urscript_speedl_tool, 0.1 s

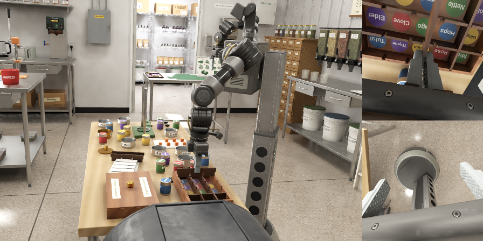R 275 242 2343, 0 100 0, 79 0 62, 110. L 91 516 1186, 0 100 0, 19 0 -98, 4. Base. Camera 625, 2 26 96, 100 -6 0

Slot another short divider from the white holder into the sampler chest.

speedl(in_tool([0.000, 0.000, 0.000, 0.00, 0.00, 0.00]), a=5) # right
rq_move(0) # right
speedl(in_tool([0.044, 0.054, 0.085, 0.00, 0.00, 0.00]), a=5) # left
rq_move(255) # left
set_base([0.000, 0.000, 0.00])
